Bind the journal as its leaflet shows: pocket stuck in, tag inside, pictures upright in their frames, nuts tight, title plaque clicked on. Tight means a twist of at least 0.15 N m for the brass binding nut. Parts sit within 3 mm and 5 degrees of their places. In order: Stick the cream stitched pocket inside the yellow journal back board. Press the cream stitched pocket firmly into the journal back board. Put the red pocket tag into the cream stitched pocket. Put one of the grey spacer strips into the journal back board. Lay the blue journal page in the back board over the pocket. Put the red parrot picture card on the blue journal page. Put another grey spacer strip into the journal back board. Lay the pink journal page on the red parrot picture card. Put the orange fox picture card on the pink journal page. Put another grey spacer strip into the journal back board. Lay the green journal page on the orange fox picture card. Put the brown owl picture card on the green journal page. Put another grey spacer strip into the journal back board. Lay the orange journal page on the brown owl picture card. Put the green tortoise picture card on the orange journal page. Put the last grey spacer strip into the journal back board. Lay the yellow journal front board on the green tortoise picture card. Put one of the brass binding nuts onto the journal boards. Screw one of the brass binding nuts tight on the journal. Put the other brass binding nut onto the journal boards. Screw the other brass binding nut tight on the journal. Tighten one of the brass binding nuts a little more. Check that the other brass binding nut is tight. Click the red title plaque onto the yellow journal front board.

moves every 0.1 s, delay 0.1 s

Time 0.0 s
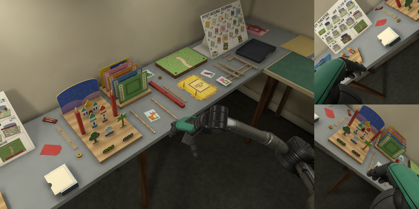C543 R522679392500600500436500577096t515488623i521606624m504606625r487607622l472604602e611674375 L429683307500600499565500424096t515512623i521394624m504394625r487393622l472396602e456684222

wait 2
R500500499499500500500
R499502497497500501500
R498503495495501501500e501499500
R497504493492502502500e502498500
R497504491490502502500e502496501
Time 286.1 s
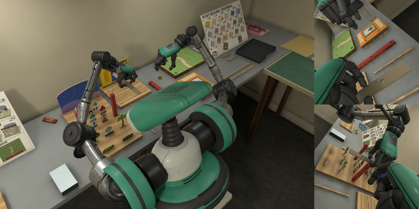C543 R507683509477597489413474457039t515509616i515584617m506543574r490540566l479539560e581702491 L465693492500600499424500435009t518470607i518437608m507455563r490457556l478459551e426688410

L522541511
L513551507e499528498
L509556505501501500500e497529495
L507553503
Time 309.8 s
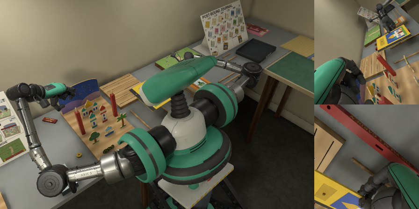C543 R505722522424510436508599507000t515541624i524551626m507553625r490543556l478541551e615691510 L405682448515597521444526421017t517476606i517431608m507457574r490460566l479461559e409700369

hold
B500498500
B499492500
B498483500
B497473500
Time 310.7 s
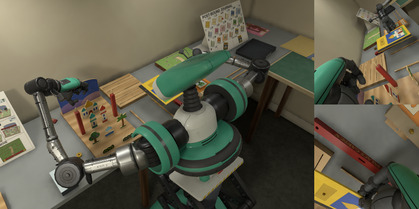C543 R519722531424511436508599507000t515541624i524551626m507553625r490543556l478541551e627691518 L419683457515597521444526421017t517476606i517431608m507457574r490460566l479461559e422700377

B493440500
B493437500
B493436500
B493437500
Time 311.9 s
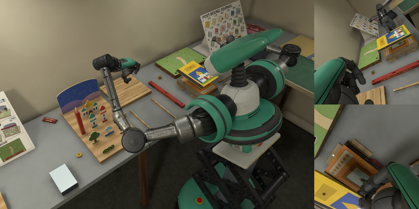C543 R571722566424510435508599507000t515541624i524551626m507553625r490543556l478541551e680691554 L471682492515597521444525421017t517476606i517431608m507457574r490460566l479461559e474700413

hold
hold
hold
hold
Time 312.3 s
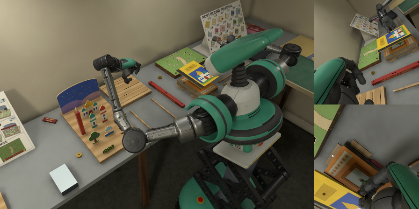C543 R571722566424511435508599507000t515541624i524551626m507553625r490543556l478541551e681691555 L471683492515597521444526421017t517476606i517431608m507457574r490460566l479461559e476700413

R502503500500500499500
R503507499500501498500
R504513499501502497500
R505516499501502496500
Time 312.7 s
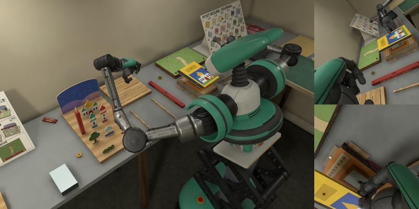C543 R572724566424512436510599507000t515541624i524551626m507553625r490543556l478541551e681691555 L471682492515597521444526421017t517476606i517431608m507457574r490460566l479461559e476700413

R504516499501501496500t507536480i493479489m498482489
R503514499500501497500
R501510499500501498500
R499505498
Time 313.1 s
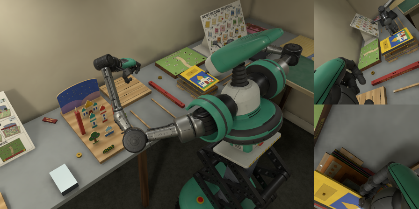C543 R573730566424516438515599507000t515541624i525551626m506553625r490543556l478541551e682691554 L471682492515597521444525421017t517476606i517431608m507457574r490460566l479461559e476700413

hold
hold
R500500500
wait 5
R501499501
hold
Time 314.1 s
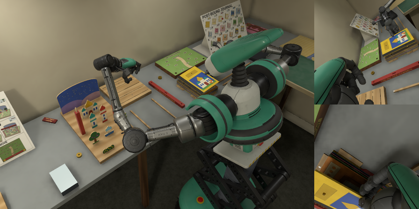C543 R573731566423517438516598507000t515541624i525551626m506553625r490543556l478541551e682691554 L471682492515597521444526421017t517476606i517431608m507457574r490460566l479461559e476700413

hold
hold
R500501499
R500501499500499500500
R500503499
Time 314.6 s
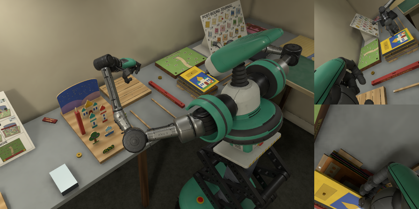C543 R573731566423517438516598507000t515541624i525551626m506553625r490543556l478541551e682691554 L471682492515597521444526421017t517476606i517431608m507457574r490460566l479461559e476700413

R499503499
R499505499500499500500i493478489
R500505499
R500505500501500499500
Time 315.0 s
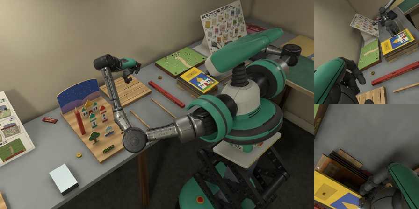C543 R573733566424517437516598508000t515541624i524551626m506553625r490543556l478541551e681692555 L471682492515597521444525421017t517476606i517431608m507457574r490460566l479461559e476700413

R500504500501500498500
hold
hold
hold
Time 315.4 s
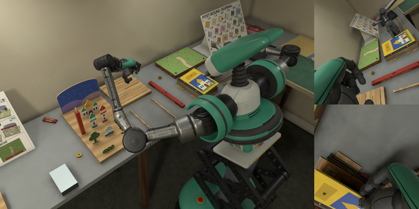C543 R573735566425519437517598509000t515541624i524552626m505553625r490543556l478541551e681693555 L471682492515597521444526421017t517476606i517431608m507457574r490460566l479461559e476700413

R499499499503500497500t504519492i497488495m500491495
R498498498507500493500t501500500i500499500m500499500
R497497496511499490500t500499500i500501500m500501500
R495496495513499488500t500499500i499502500m499502500
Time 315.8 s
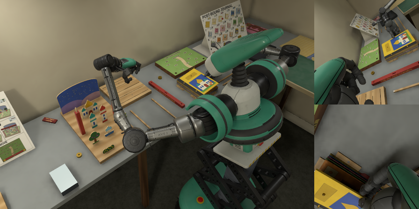C543 R573735566425523437520597511000t515540624i524552626m506553625r490543556l478541551e680693555 L471682492515597521444525421017t517476606i517431608m507457574r490460566l479461559e476700413

R494496495514499486500t500499500i500502500m500502500
R494496495514500486500t500499500i500507501m500503500
R496497497513500488500t500495500i501511500m500506500r500499504l500499502
R498498498511500490500t501494499i501512498m500505500l500498505
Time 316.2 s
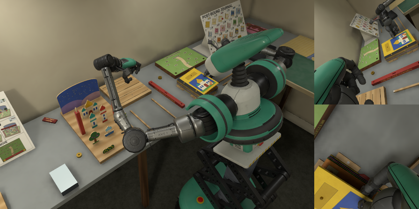C543 R571734564433549444538587530004t514536625i523553627m506556625r490543556l478541551e675698559 L471682492515597521444525421017t517476606i517431608m507457574r490460566l479461559e476700413

R501500501507499493500t501496499i500511497r500498507
R504502504504499496500t500499500i500503499m501501500
R506503506501500498500t500501500i500497500r500500503l501500502
R507503505r500500502
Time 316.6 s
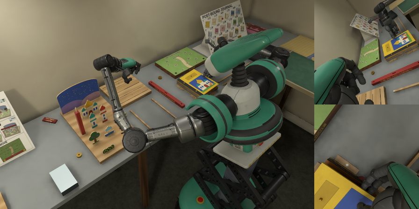C543 R571735564439561449546580539017t515531624i524566625m506561626r490541562l478539556e671701562 L471683492515597521444526421017t517476606i517431608m507457574r490460566l479461559e476700413

R508499505t500501500i500497500r500500502l500500502
R509493506l500500502
R510482509501500499500r500500502
R511472510502500498500
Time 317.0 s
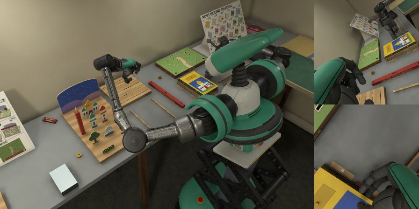C543 R575734567439562450547579539014t515532624i524561625m507561626r490541565l478539558e673699561 L471682492515597521444526421017t517476606i517431608m507457574r490460566l479461559e476700413

R510469509503500497500
R508474506503500496500
R504485503503500497500
hold
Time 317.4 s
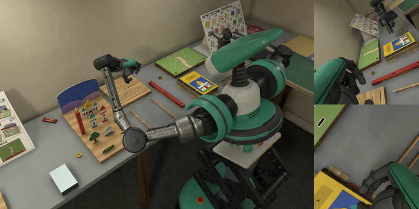C543 R579724571442566452550575542014t515532624i524561625m507561626r490541566l478539559e672697561 L471682492515597521444526421017t517476606i517431608m507457574r490460566l479461559e476700413

hold
hold
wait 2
Rt500496501i500506502m499496497
Rt499482503i498521504m499486485
